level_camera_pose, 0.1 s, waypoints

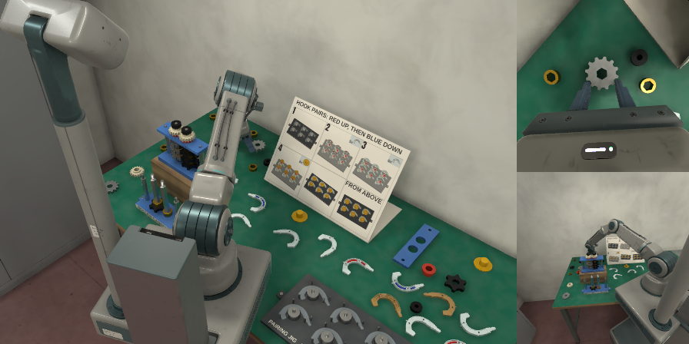R -38 1109 1423, 33 94 7, 17 1 -99, 43. Base. Camera 1971, -1 66 75, 100 1 0
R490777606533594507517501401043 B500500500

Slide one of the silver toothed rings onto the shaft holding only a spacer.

R488770600534594505515500401033 B500500501
